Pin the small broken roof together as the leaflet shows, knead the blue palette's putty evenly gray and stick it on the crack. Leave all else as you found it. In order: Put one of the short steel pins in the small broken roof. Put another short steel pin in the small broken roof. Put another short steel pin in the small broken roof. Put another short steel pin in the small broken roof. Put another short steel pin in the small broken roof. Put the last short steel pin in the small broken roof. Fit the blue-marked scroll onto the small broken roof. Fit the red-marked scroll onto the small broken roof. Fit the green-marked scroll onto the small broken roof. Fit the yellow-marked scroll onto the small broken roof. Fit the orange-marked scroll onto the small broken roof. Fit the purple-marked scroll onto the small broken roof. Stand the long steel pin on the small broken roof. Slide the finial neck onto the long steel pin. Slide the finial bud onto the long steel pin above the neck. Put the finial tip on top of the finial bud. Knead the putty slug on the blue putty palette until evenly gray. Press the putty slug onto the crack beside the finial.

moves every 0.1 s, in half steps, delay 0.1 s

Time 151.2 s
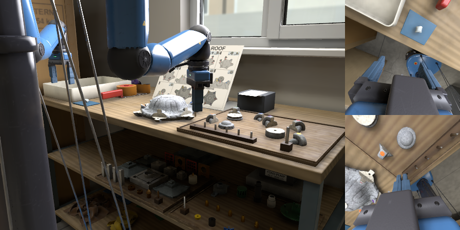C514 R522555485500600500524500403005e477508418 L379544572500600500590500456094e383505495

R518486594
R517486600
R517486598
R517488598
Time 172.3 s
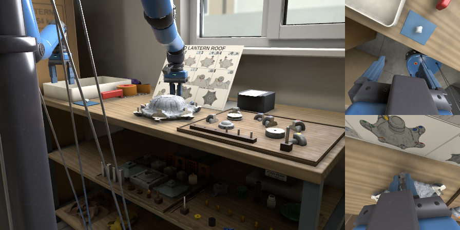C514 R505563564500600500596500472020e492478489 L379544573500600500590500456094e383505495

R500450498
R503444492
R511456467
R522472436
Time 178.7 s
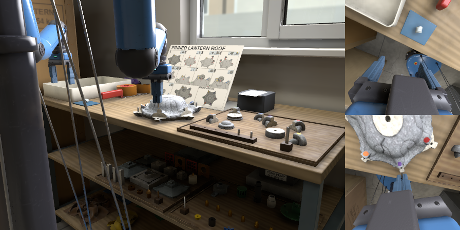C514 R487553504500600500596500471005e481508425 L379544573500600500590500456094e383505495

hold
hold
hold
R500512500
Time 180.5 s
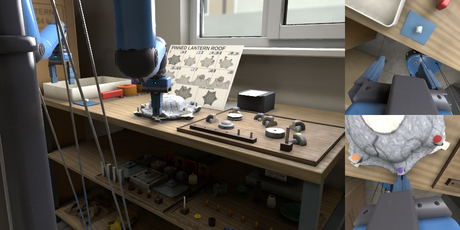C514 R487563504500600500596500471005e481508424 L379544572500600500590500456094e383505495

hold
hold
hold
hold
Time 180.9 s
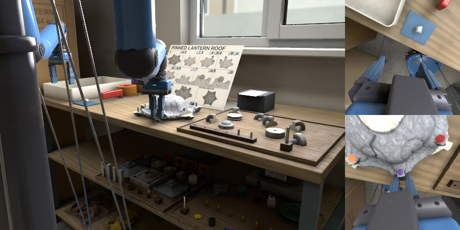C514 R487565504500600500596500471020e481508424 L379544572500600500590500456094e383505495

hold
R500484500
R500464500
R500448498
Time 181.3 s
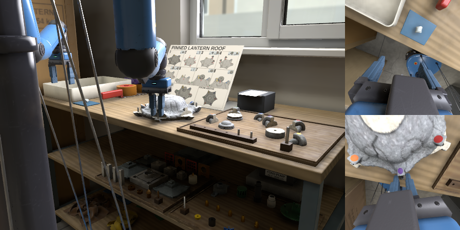C514 R487563504500600500596500471020e481508424 L379544572500600500590500456094e383505495

R504442496500496500500
R524456480500486500500
R548476460498476500500
R569492444498468500500
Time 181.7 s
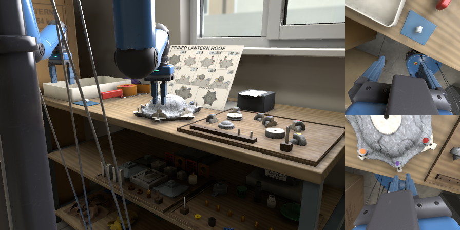C514 R491552501500600500598500479020e481508423 L379544573500600500590500456094e383505495

R582500435500462500503
R584504431500458500500
R584504431500458498500
R584504433500458498500
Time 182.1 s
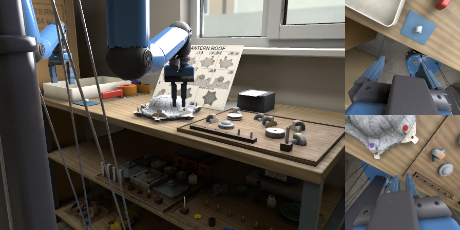C514 R509552486499600500600501508020e477508415 L379544572500600500590500456094e383505495

R584504433498458498500
R586506433498458498500
R586506433498458498500
R586504431500458498500
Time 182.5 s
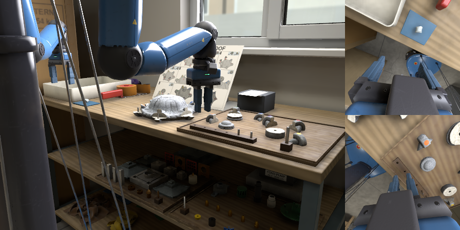C514 R529553469499600500590501543023e472507415 L379544572500600500590500456094e383505495

R586504433500460498500
R578506441498464498500
R564508451498470498500
R539518467498480498500
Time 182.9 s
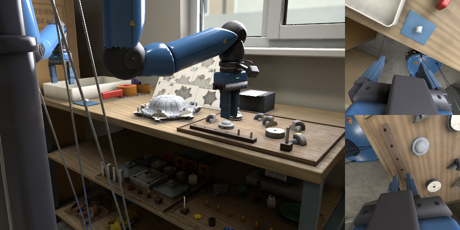C514 R544554457499600501577500564023e474508419 L379544572500600500590500456094e383505495

R519524486
R506516497
hold
R500500500500498500500
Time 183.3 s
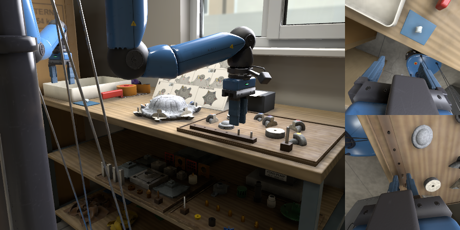C514 R548558454500600500573500569023e476508421 L379544572500600500590500456094e383505495

hold
hold
R500512500500502500497
R498524500500502500492
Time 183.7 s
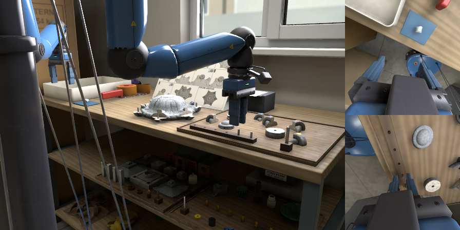C514 R548559454500600500572500569023e476508421 L379544572500600500590500456094e383505495

R498528498500500500500
R498524498
R498514498
R500504500
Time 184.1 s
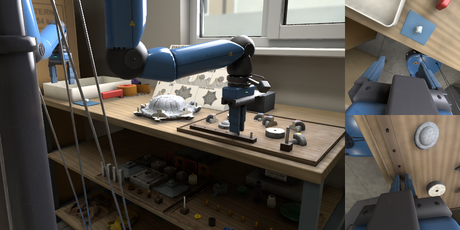C514 R548564454500600500572500569015e476508420 L379544572500600500590500456094e383505495

hold
R500500500500500500485
hold
hold
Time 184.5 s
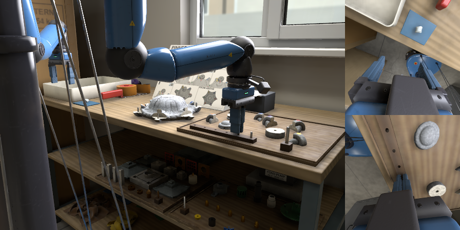C514 R548564454500600500572500569005e475508420 L379544572500600500590500456094e383505495

hold
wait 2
R500484500
R500468502
R495458506
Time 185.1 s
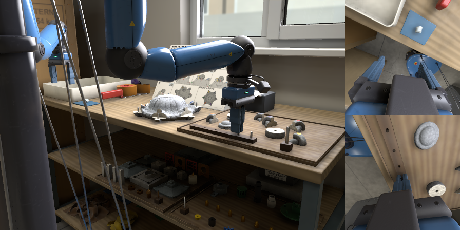C514 R548563454500600500572500569005e476508420 L379544572500600500590500456094e383505495

R489458513
R473470536
R454482562
R443486577
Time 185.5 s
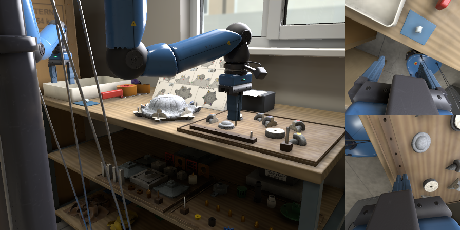C514 R544554460500600500572500569005e476508420 L379544572500600500590500456094e383505495

R438488585
R436488589
R436486587
R436486587
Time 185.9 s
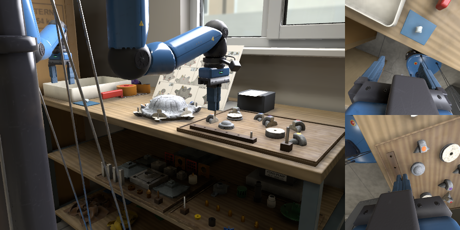C514 R532552477501600499572500569005e478508420 L379544572500600500590500456094e383505495

R436488589
R436488589
R436486589
R434486591
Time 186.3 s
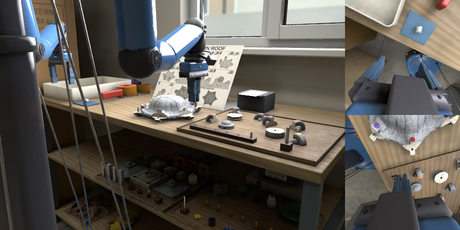C514 R518549496501600500572500569005e482508426 L379544572500600500590500456094e383505495

R434486589
R436486589
R436488591
R436492589
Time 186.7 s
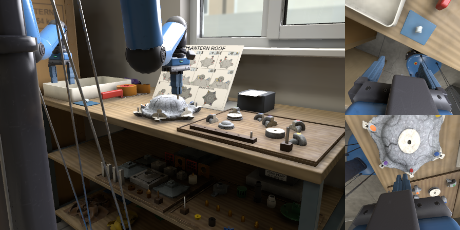C514 R503546516500600500572500569005e485506440 L379544572500600500590500456094e383505495

R436496589
R436500589
R436504589
R436508589
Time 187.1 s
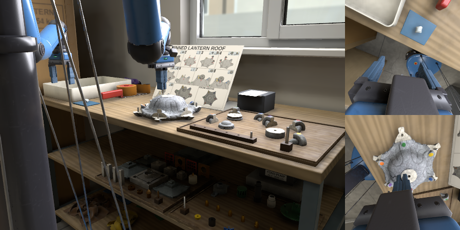C514 R489545535500600499572500569005e483501457 L379544572500600500590500456094e383505495

R438510587
R443510581
R450512572
R466518547
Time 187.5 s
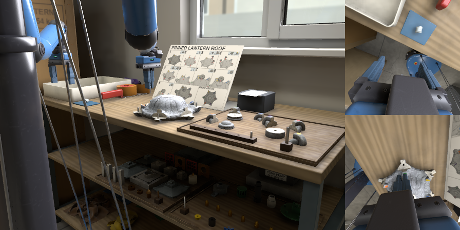C514 R475547554500600499572500569005e478492475 L379544573500600500590500456094e383505495

R484522523
R497514508
hold
hold
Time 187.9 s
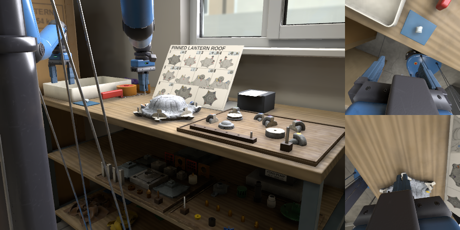C514 R470551561500600500572500569005e476486482 L379544573500600500590500456094e383505495

hold
hold
R509508489
R518516479
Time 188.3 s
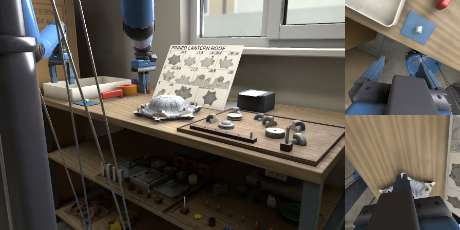C514 R470551561500600500572500569005e476486482 L379544573500600500590500456094e383505495

R520524478
R518526483
R511528489
R504524496
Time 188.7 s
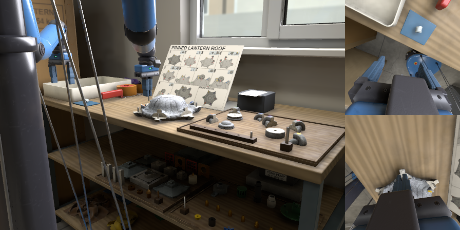C514 R474557557500600500572500569005e478490477 L379544572500600500590500456094e383505495

R500520500
R500516500
hold
hold
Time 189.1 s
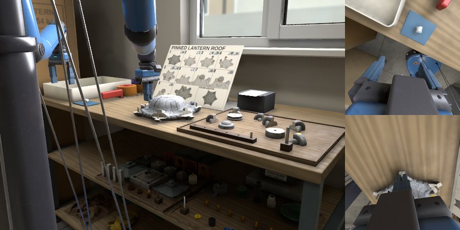C514 R474561557500600500572500569005e478490478 L379544573500600500590500456094e383505495

hold
hold
R500508500
R500516500500500500515
hold
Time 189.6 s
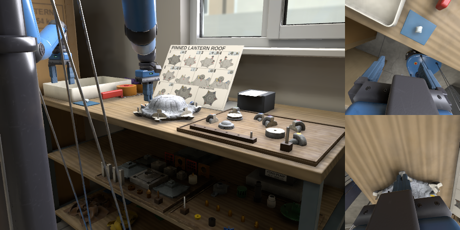C514 R474562557500600500572500569005e478490478 L379544572500600500590500456094e383505495

R500502500
hold
hold
hold
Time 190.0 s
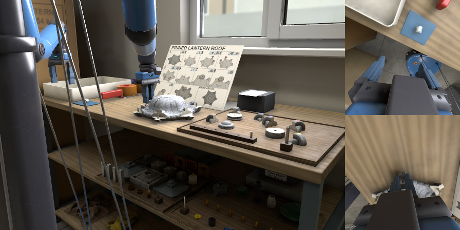C514 R475564557500600500572500569020e478489478 L379544572500600500590500456094e383505495

R500496500
R500482500
R500466498
R500452496
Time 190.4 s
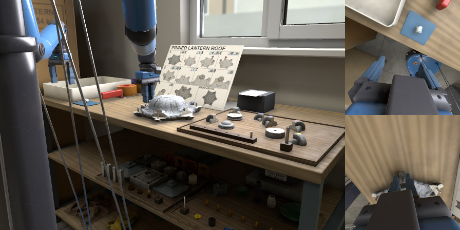C514 R475562557500600500572500569020e478490478 L379544573500600500590500456094e383505495

R505444490
R525454468
R545472442
R559486423
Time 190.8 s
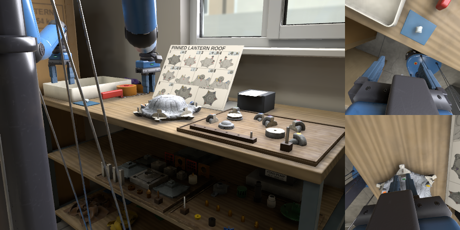C514 R477551554500600501572500569020e479493473 L379544573500600500590500456094e383505495

R564490415498500500503
R566496413
R566500413
R566502413500502498500
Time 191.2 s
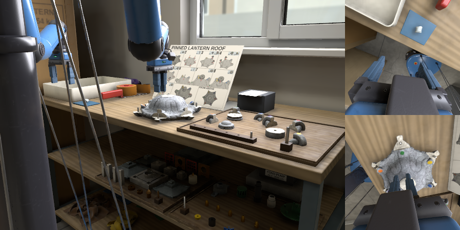C514 R490548536500600500572500569020e484501457 L379544572500600500590500456094e383505495

R564502415
R564504413
R566506413
R566506415
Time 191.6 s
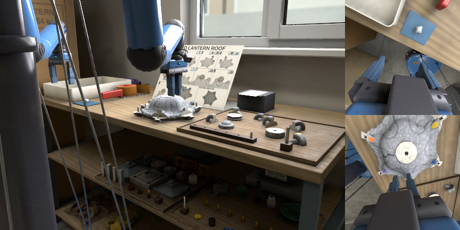C514 R505549517500600501573499568023e485506440 L379544573500600500590500456094e383505495

R566506415498502500500
R564508415
R564508415
R566506415
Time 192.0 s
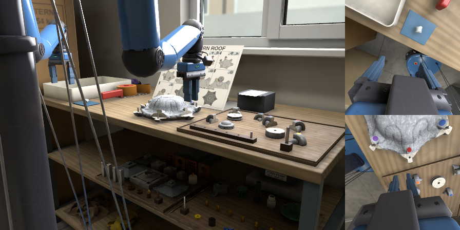C514 R519550497500600500574500568023e483508428 L379544572500600500590500456094e383505495

R566506415
R566508415
R566508415
R566506415
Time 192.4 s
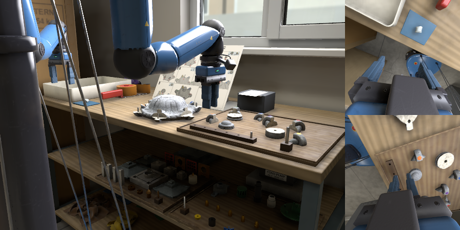C514 R533552478500600500574500568023e479508421 L379544572500600500590500456094e383505495

R566506415498502498500
R566506415
R566508415
R559508425
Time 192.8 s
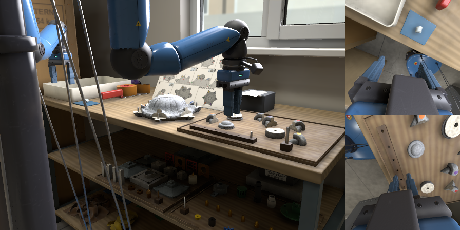C514 R547553460500600500574500567023e478508421 L379544572500600500590500456094e383505495

R548510438
R531518463
R516524483
R504516496500500500500
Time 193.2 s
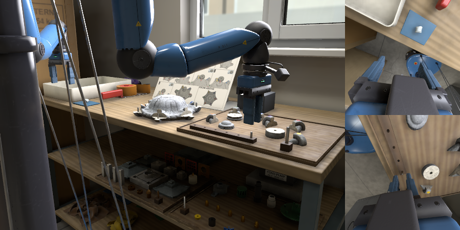C514 R557556446500600500574500567023e481508423 L379544572500600500590500456094e383505495

R500506500
hold
hold
hold
R500512500500500500497
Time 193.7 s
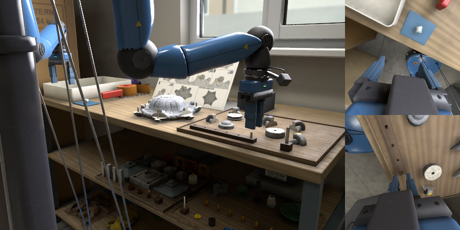C514 R558558446500600500574500567023e482508423 L379544572500600500590500456094e383505495

R500524498500500500492
R500526498
R500524500
R498516500
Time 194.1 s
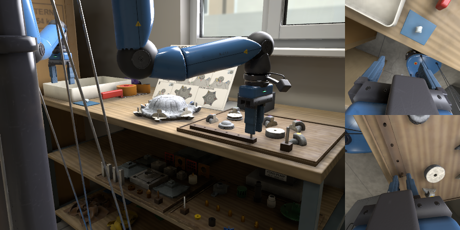C514 R558562445500600500574500567017e481508423 L379544572500600500590500456094e383505495

hold
hold
R500498500500500500485
hold
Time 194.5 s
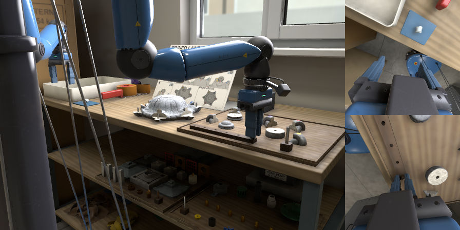C514 R558564445500600500574500567008e481508423 L379544572500600500590500456094e383505495

hold
hold
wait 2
R500486498
R500472500
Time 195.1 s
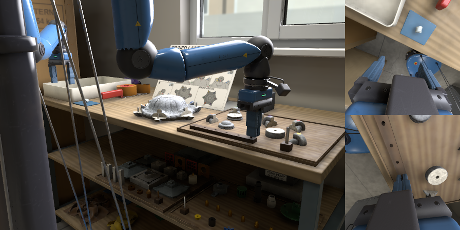C514 R558564445500600500574500567005e481508423 L379544572500600500590500456094e383505495

R498462504
R493460509
R479470532
R465484555
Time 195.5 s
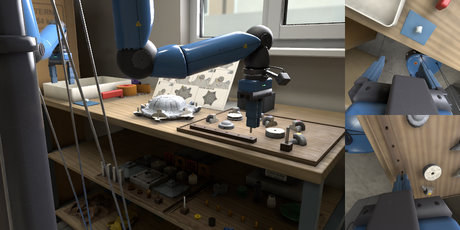C514 R557556446500600500574500567005e481508423 L379544572500600500590500456094e383505495

R456492572
R450492584
R446492588
R446494588502498500500
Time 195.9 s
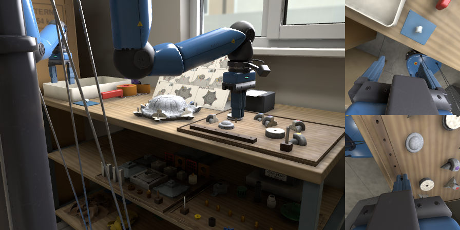C514 R548554462500600499574500567005e480508422 L379544572500600500590500456094e383505495

R448494588
R448492588
R446492588500498502500
R446492588
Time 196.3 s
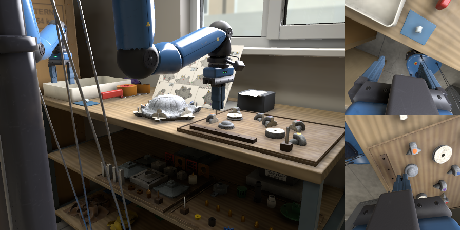C514 R536552481501600500574500568005e482508424 L379544572500600500590500456094e383505495

R448494588
R448494586
R453494578502498500500
R460496569
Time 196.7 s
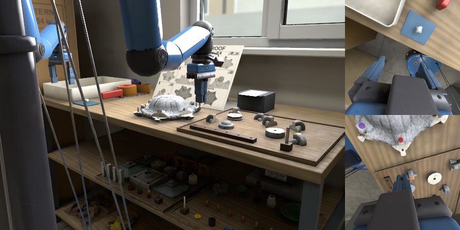C514 R524551500500600499573500568005e486507432 L379544573500600500590500456094e383505495

R474506546
R486516521
R495512508
R500504502
